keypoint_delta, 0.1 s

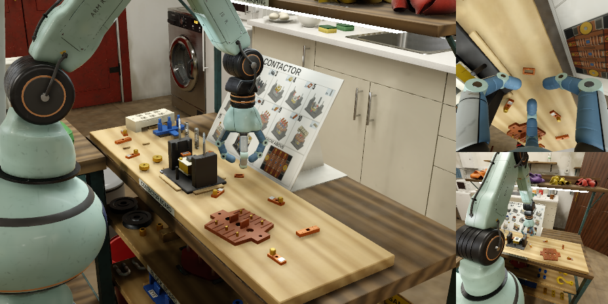R 36 525 1224, 0 100 -4, 88 -2 -47, 39, tips 0 -27 133, 24 14 133, -24 14 133. Base. Camera 589, 0 37 93, 100 0 0

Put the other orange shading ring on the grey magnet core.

R497503500498501503505501496t500500500i500500500m500500500
